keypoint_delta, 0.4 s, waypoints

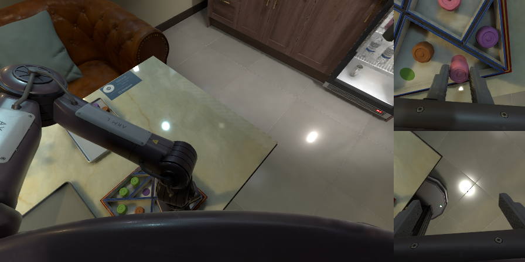R 427 211 344, 0 100 1, 100 0 3, 110. L -49 635 108, 0 100 0, 89 0 46, 28. Base. Camera 695, 0 86 52, 100 0 0

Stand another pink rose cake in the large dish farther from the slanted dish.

R500500500500500500500500500 L499521499497500497505500501 B500500500
